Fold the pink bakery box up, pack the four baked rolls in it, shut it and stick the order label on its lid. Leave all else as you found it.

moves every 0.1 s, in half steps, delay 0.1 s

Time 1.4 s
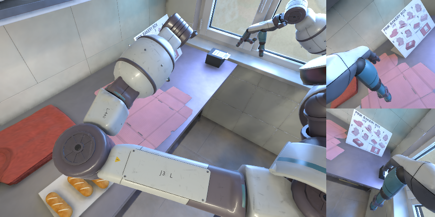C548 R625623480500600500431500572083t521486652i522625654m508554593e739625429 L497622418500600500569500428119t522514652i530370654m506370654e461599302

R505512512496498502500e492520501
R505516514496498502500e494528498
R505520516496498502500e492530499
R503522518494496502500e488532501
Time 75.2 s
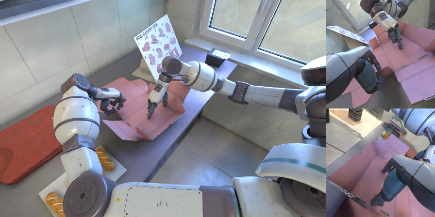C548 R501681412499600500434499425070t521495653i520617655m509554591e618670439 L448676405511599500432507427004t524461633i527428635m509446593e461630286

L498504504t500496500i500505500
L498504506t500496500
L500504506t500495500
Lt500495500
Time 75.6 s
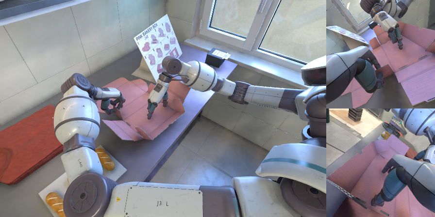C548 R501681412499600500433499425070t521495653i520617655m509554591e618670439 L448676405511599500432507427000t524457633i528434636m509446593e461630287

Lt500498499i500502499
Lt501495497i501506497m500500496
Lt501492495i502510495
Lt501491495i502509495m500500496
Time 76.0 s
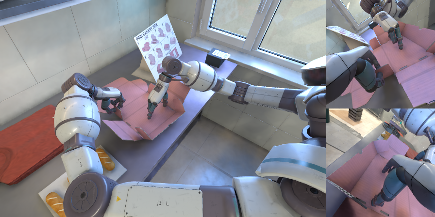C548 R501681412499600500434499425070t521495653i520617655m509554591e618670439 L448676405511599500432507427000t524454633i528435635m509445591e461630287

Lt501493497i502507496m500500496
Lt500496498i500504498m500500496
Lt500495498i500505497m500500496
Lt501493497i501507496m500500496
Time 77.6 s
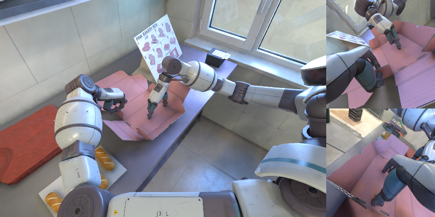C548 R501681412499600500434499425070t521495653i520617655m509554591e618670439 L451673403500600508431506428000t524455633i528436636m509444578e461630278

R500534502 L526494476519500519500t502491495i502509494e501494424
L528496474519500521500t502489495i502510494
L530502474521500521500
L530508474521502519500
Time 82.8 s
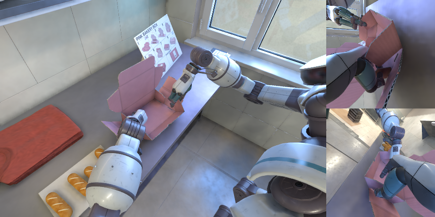C548 R525666415481598503435490424025t521525653i522588655m509554593e644673444 L464677389439564546437496422000t525455633i530436635m509444578e469633233

Rt500504500i500495500
Rt500504500i500495500
Rt500504500i500495500
Rt500504500i501495500
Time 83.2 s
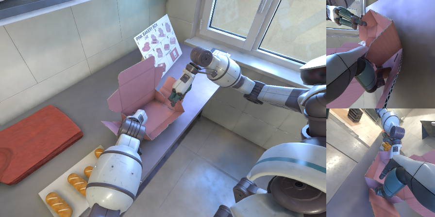C548 R525666415480598503435490424018t522530653i523582655m509554593e644673444 L464677389439564546437496422000t525455633i530436635m509444578e469633233

Rt500504500i501495500
Rt500504500i501495500
Rt499504500i500495500 Lt503490497i501511493
Rt499505500i500495500
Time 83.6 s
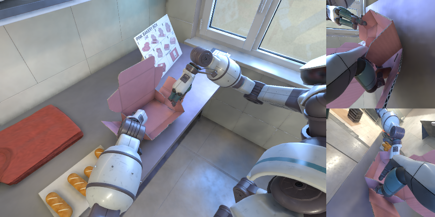C548 R525666415480598503435490424010t522534653i524576655m509554593e644673444 L464677389439564546437496422000t525455633i530436635m509444578e469633233

Rt500505500i500495500
Rt500505500i500495500
Rt500505500i500495500
Rt500505500i501494500
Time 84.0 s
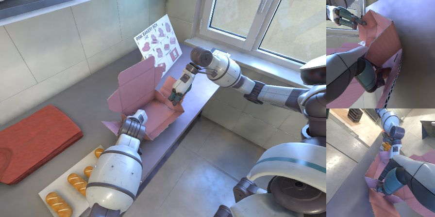C548 R525666415480598503435490424002t521540653i524570655m509554593e644673444 L465677389439564546437496423000t525455633i528436635m509444578e469633233

Rt500505500
Rt500505500
Rt500505500
Rt501506498i501492498m500500499
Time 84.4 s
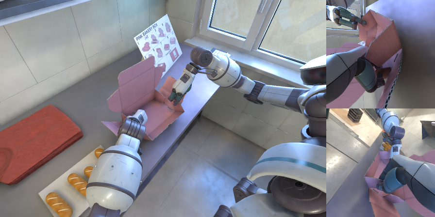C548 R525666415480598503435490424000t521545654i525566655m509554593e644673444 L465677389439564546437496423000t525455633i528436635m509444578e469633233

Rt502514495i503483494m500500496
Rt502521491i504475489
Rt502522491m500500496
Rt502523491i503475489m500500496
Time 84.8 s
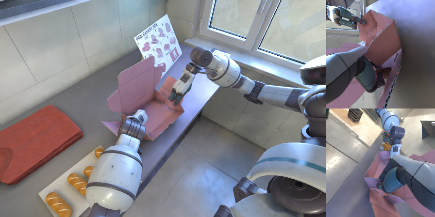C548 R525666415480598503435490425000t522546653i527563655m509554590e644673444 L465677389439564546437496423000t525455633i528436635m509444578e469633233

Ri503476489m500500496
Rm500500496
R500500502
Rm500500496
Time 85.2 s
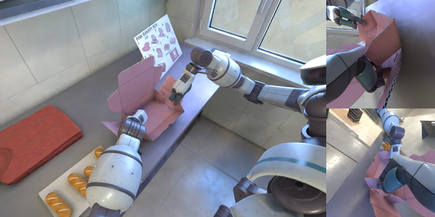C548 R525666415480598503435490425000t521547653i525563655m509554585e644673444 L465677389439564546437496423000t525455633i528436635m509444578e469633233

hold
R498500500m500500496
R490502507498498498500
R483506515494498494500m500501498 L500506500500498500500
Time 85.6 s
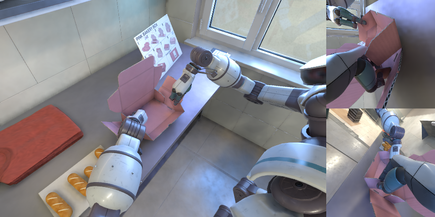C548 R525666415481598503435490425000t521547653i525563655m509554580e644673444 L465677389439564546437496423000t525455633i528436635m509444578e469633233

R475512522491500489500
R472518526489500487500
R470526526489500487500
R470536526489500487500 L500506500500500502500
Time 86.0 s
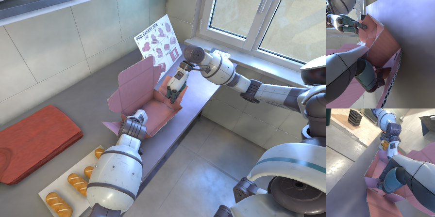C548 R520667419488599496435489425000t521547653i525563655m509555579e638671444 L465677389439564546438496422000t525455633i528436635m509444578e469633234

R475540522491500489500 L500506500502498506500
R481540517493500490500 L500506500507498512500
R491538511495500492500 L500506500511496515500
R494534506496500494500t506522492 L498506500511496517500
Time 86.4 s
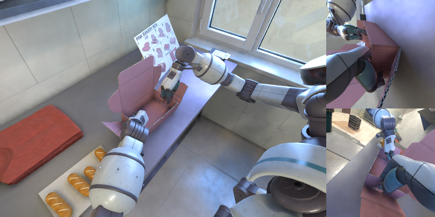C548 R515672423495599489434489426000t519547652i525563655m509555579e632670443 L465677389435559547439495421000t525455633i528436635m509444578e470635233

R500528502 L498506500507498512500
R502520500
hold
hold
L496510500509494511500
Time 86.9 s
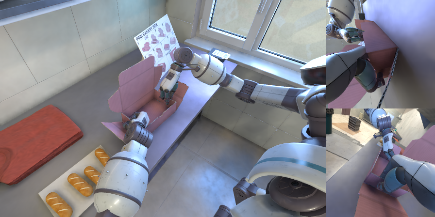C548 R514674424497599488433489426000t519547652i525564655m509555579e631671443 L465677389431553549440495420000t525455634i528436635m509444578e471638231

L498516500516492523500
L498520500518494523500
Rt504522492 L496522500515496519500t501489494i502510494e523544486
L494524502513498517500
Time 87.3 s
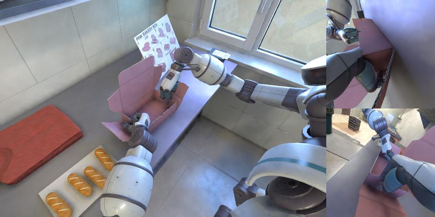C548 R515673424496599488433489426000t520547652i525564655m509555579e631671443 L465676389425542550443495418000t525455634i528436635m509444578e474644230

L492524505
hold
hold
R498516502t503517495i503481493
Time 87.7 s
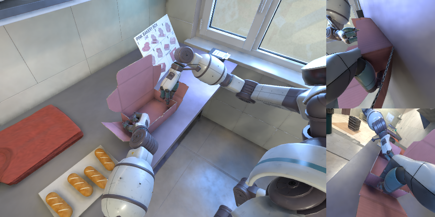C548 R515673423496599488433489426000t519548652i525564655m509555579e631671443 L464676389423539550443495418000t525455633i529436635m509444578e474644230

R498512502t501506499i501494498
R498506502t500499500i500500499
R496494502i500500499
R492456507t500499500i500500499
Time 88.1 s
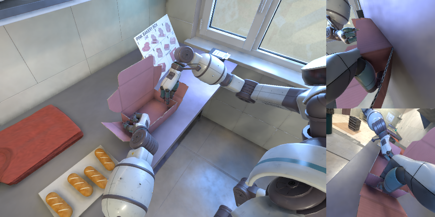C548 R515672423497599488433489426000t519546653i525565655m509555579e631670443 L464676389423540550443495418000t525455633i529436635m509444578e474644230

R491414513t500500499i500501500
R502406528500502502500t500498499i499502500
R517426545500504502500t501493500i499508500m500499504
R541454569498508504500t501489501i498512500m500500507
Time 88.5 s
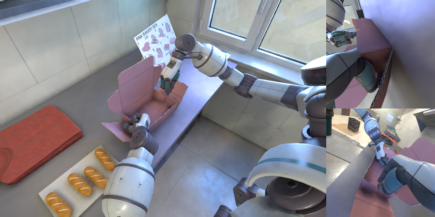C548 R515656427496599488433488427000t519545652i525567655m509555579e627664446 L464676389423540550444495417000t525455633i529436635m509444578e474644230

R556472586498512506500t501488501i498514500
R564484594498514506500t501491500i498511500m500500503
R564484594498514506500t501495500i499506500m500500503
R562492590498512506500t501499500
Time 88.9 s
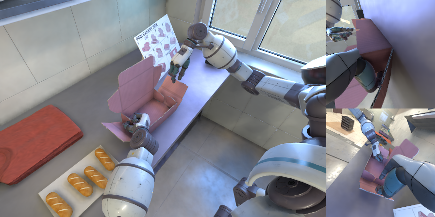C548 R528649445490599488428485433016t520532653i523582654m509555586e638660451 L464676389423540550444495418000t525455633i529436635m509444578e474644230

R560508584499512508500t501501500m500500503
R553542571495512510500m500500503
R544574555491510511500
R522600529491506509500m499500503
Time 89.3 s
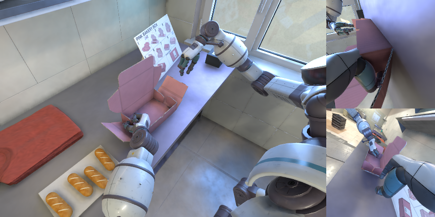C548 R540653461481597486423477440017t521532653i523584655m509555590e654662451 L464676389423540550444495417000t525455633i529436635m509444578e474644230

R500602504493504509500e538548467
R476568478494502506500m500500502
R463522462496500504500
R453482451496492506500m500500501
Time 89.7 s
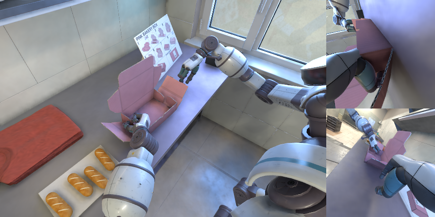C548 R539669460475595481424469444016t521532653i523584655m509554592e662671445 L464676389423540550444495418000t525455633i529436635m509444578e474644230

R449460449495484508500
R444454448491482513500
R442460446487482513500
R442472444485482513500
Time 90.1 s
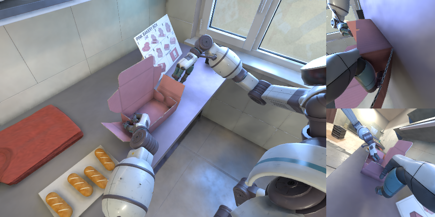C548 R529661449470592474433460438016t521532653i523584655m508554593e651673444 L464676389423540550444495417000t524455633i529436635m509444578e474644230

R440482446487482513500
R442500446489486509500i500503501
R448510447492492507500
R457518455
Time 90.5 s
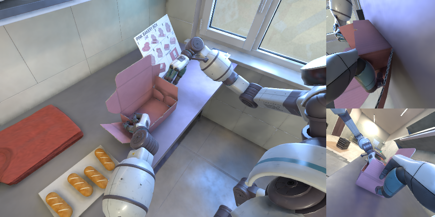C548 R517657436467586462444450435016t521532653i523583655m508554593e638676440 L464676389423539550444495417000t524455633i529436635m509444578e474645230

R465524462i499503500
R472530470504500496500
R476530476508500493500i498510502
R483522485506500494500i498510502
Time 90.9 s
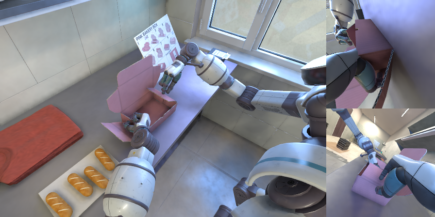C548 R511661429467587462444450434014t521532653i523580654m508554593e633679437 L465676390422539549444495417000t524455633i529436635m509444578e474645230

Ri499508501
hold
Ri500502500
hold
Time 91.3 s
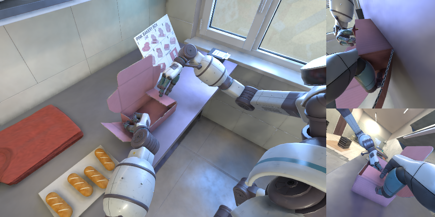C548 R510663428469588464443452433018t521532653i522588655m508554593e632679437 L465676390422539549445495417000t524455633i529436635m509444578e474645230

R494508500506500496500t500502501i500497500
R490516499517498487500t500503501i501494500
R486524495527496478500t500504500i501493499
R486526495530498474500t500501500i501492500
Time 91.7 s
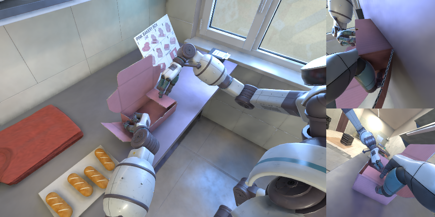C548 R509665428475592470441461429016t522534654i523587656m508554593e631677438 L465676390422539549445495417000t524455633i529436635m509444578e474645230

R490528495530500474500i501492500
R490526495530500474500t500507498i500493498m500500499
R492526495532500474500t500508498i500496498m500500498
R492526495532500474500i500499499m500500497
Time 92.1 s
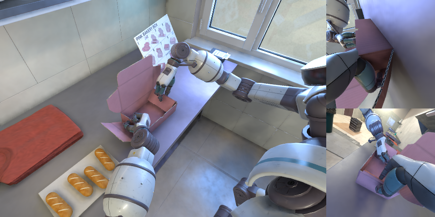C548 R509669427493599491437489423011t522536653i523579654m508555592e625668443 L464676390422539549445495417000t524455633i529436635m509444578e474645230

R492526495530500474500
R492524497530500476500t501506499i500497500m500500497
R494522496529500478500t501507498i500495499
R494520498523500480500
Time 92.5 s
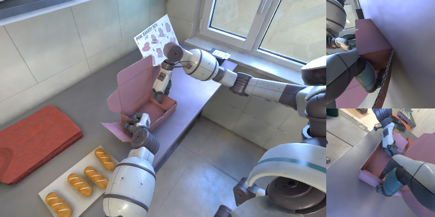C548 R508672427510598514437517424011t521537653i523580654m508555589e618660446 L464676390422540549445495417000t524455633i529436635m509444578e474645230

R496520502517500483500t501509498i501494499m500500498
R500520506511500489500t501511498
R502518506506500494500t501512497i501494499
R503518508
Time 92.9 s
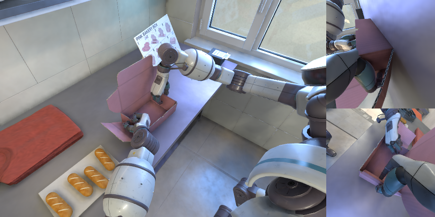C548 R508673427519595524439531427009t522537653i523579654m509555587e612656446 L464676389422540549445495417000t524455633i529436635m509444578e474645231

R503516510i501490498m500500499
R505510510498500500500t501512497
R505508510494500504500t501512497i502488497m500500498
R505504512489500509500
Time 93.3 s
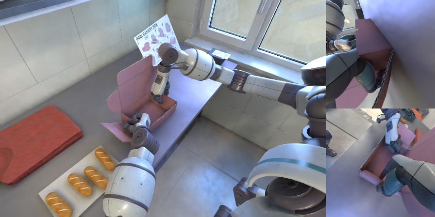C548 R509673427518596523439529426008t522539652i523580654m509555586e612656446 L464677389422540549445495417000t524455633i529436635m509444578e474645231

R505502512483500511500t501513497i502485496
R505502512481500513500e534518502
R503502510483500513500t502512496i503482494m500500499
Ri503480494
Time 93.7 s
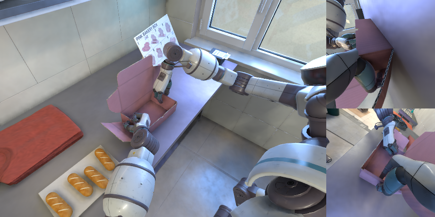C548 R509672428509599511437514424005t522542652i523581654m509555585e618659446 L464676390422540549445495417000t524455633i529436635m509444578e474645230

Rt502514496i504478493m500500499
R498502504500500500500t501514496i504477493m500500499
R500502504t501515496m500500499
R500506502504500498500t501516495i503476492m500500499
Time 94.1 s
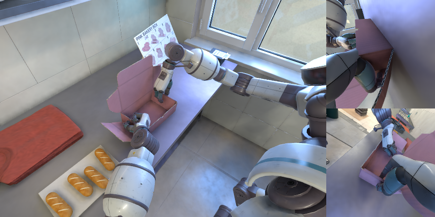C548 R509672428507599509437511423004t522543652i524579654m509555583e620661446 L464676390422540549445495417000t524455633i529436635m509444578e474645230

R496512500511500489500t501518494i503475491m500500499
R494518498521500483500
R494524498525500478500t502519494i504474491m500500499
R496524500521500481500t502521493
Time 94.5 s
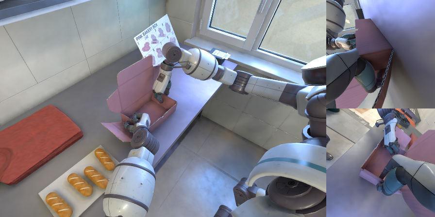C548 R509673428514597519438524425003t522542652i524577654m509555582e617658447 L464676390422540549445495417000t524455633i529436635m509444578e474645230

R498522502t502524491m500501499
R500518506500500498500t502526490i504477491m500501499
R502512506492500505500t502527490i504477491
R503506508485500511500t502528489i504476490m500500499
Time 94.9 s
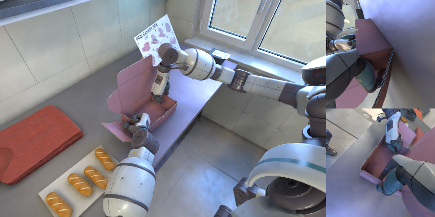C548 R509673428519595524439530427004t522541652i524575653m509556581e613655447 L464676390422540549445495417000t524455633i529436635m509444578e474645231

R503502508477498518500t503528489i505475490m500500499
R505500510477498518500t503528489i505474489
R500502506487500511500i505472488m500500499
R498502502t501527490i503470487m500500499
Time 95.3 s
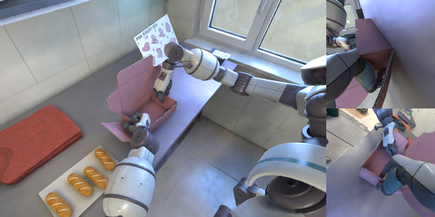C548 R509673429507599510437512423001t524544651i526576654m509556580e619660446 L465677390423540549444495417000t524455633i529436635m509444578e474645230

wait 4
R496506500
R494508500
hold
hold
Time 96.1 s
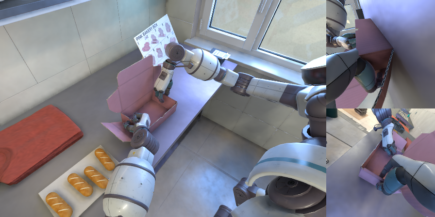C548 R509672429506599509436511424001t524544652i527575654m509556579e620661446 L464676390423540549444495417000t524455633i529436635m509444578e474645230

R494514498507498491500
R492520495519498483500
R492524495525500478500
R492528497523500478500t502527489m500500499
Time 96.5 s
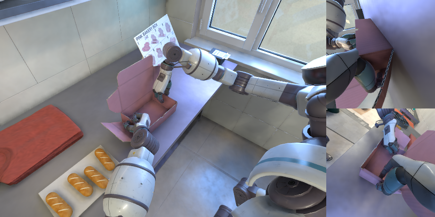C548 R509673428513598518438522425001t524543652i527574654m509556579e617659446 L464676390423540549445495417000t524455633i529436635m509444578e474645230

R496526500513498487500t502529488i502474489
R498520502504498496500
R500514504494500502500
R498510506489500509500
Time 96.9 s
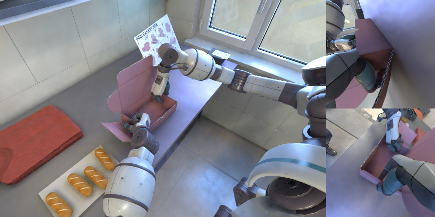C548 R509673428519595524439530427002t523541652i525572652m509556578e613655446 L464677390423540549445495417000t524455633i529436635m509444578e474645231

R501506508481500515500
R501502510475500520500
R499502508483500513500
Rt503528489i505473488
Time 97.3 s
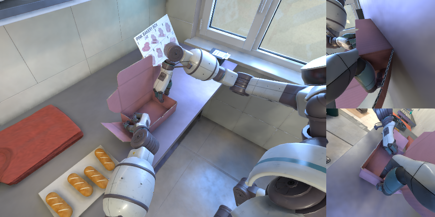C548 R509673428508599509437512424000t522544652i525573653m509556578e619660446 L464677390423540549445495417000t524455633i529436635m509444578e474645230

R496504500
hold
R496504500498500502500
R498502504491498509500
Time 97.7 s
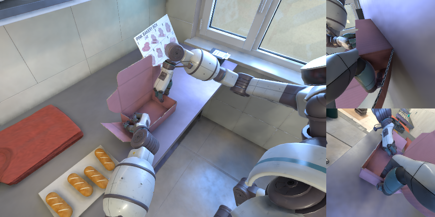C548 R509673429507599509437511423000t521544652i524573653m509556578e620661446 L464677390422540549445495417000t524455633i529436635m509444578e474645230

R499502508481498515500
R499502508475500520500
R501502508475500518500t504525490
R500502506485500511500
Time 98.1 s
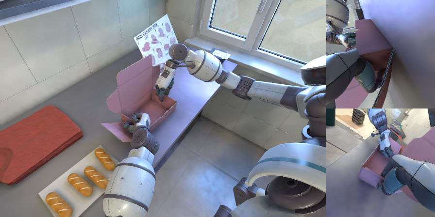C548 R509673429495600495437493423000t522546651i524574654m509556578e624666444 L464677390422540549445495417000t524455633i529436635m509444578e474645230

R498502502494500504500
Ri506471487
hold
R496504500498500500500t503521493i505474489
R496508500492500505500t503517494i504477491
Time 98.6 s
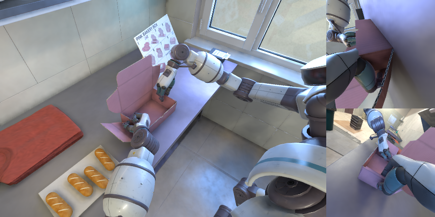C548 R509673429492599491437488423000t522546651i524574654m509556578e626668443 L464677389422540549445495417000t524455633i529436635m509444578e474645230

R496516502489500509500t503515495i504480492
R498528502489500509500t502514496i502481493
R498538502t502512496i503482493
R498548502496498500500t501514495i502484494
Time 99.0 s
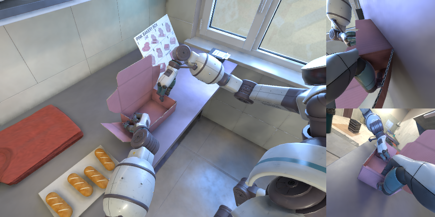C548 R509673429487598485438480424000t522546651i525574654m509556578e628671442 L464676390422540549445495417000t524455633i529436635m509444578e474645230

R498554502t501513496i502486495
hold
R498552502
Rt501512496i502487495
hold
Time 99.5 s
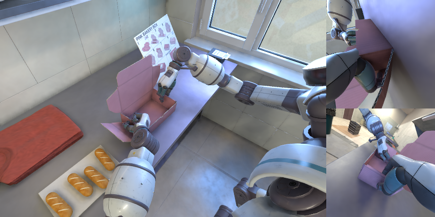C548 R509674429485598484439478424000t522545651i524574653m509557577e629672441 L464676389422540549445495417000t524455633i529436635m509444578e474645231

R498552502
R498558504
R500564504
hold
R500566504
Rt501512497i502487497
hold
R498562504t501509497i502490497m500499502 Lt501490496i500509495
R496552502500500494500t500503499i500496499m500500501 Lt501491497i500507496
